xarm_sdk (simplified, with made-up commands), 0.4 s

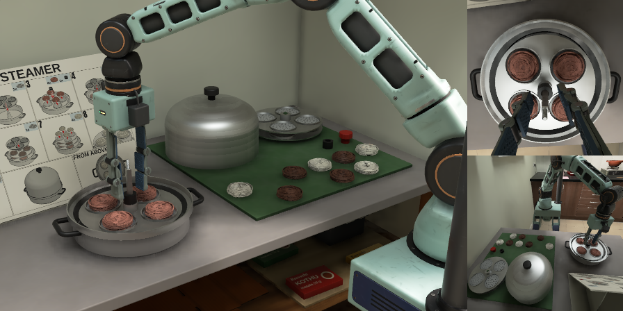R 514 333 99, 0 0 -100, 18 -98 0, 44. Base. Camera -507 824 636, 75 -54 -40, -58 -81 0
arm.set_servo_cartesian([513.9, 332.6, 99.2, -179.8, -0.2, 10.2])
arm.set_gripper_position(269)
base.move(0.0, 0.0, 0.0)

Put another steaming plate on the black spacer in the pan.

arm.set_servo_cartesian([520.2, 314.3, 179.1, -179.7, -0.5, 9.7])
arm.set_gripper_position(288)
base.move(-0.2, 0.0, 0.0)
